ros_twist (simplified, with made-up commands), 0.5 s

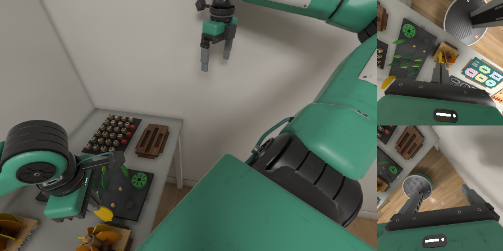R 410 -527 403, 0 0 -100, 0 -100 0, 110. L 369 -22 242, 0 1 -100, -78 62 0, 2. Base. Camera 109 -62 653, 47 -52 -71, -74 -67 0

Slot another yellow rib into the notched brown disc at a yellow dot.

right_twist: {linear: {x: 0.000, y: -0.001, z: 0.000}, angular: {x: 0.00, y: 0.00, z: 0.00}}
right_gripper: {position: 0.110}
left_twist: {linear: {x: -0.125, y: 0.040, z: -0.142}, angular: {x: -0.01, y: 0.01, z: -0.60}}
left_gripper: {position: 0.000}
cmd_vel: {linear: {x: 0.000, y: 0.000}, angular: {z: 0.000}}
